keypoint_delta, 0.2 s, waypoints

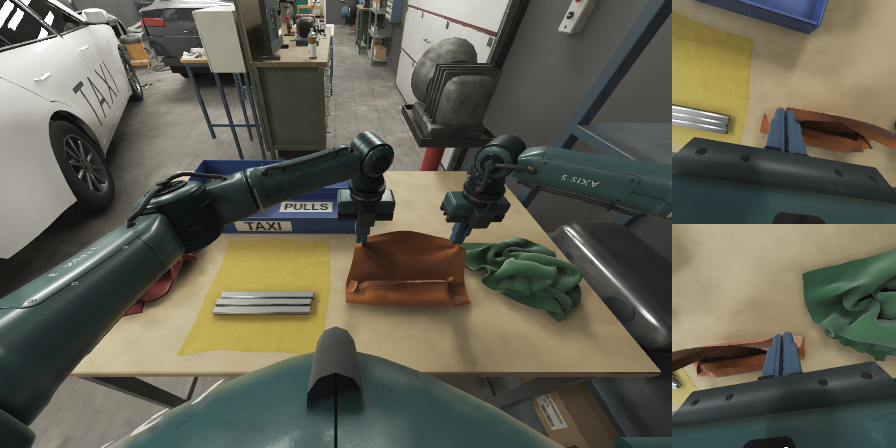R 281 421 375, 0 100 0, 100 0 1, 2. L 59 417 375, 0 100 0, 100 0 1, 2. Base. Head 0 45. Camera 529, 0 71 71, 100 0 0

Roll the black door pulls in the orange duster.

R500491475496500498505500498 L500490474505500500496500500
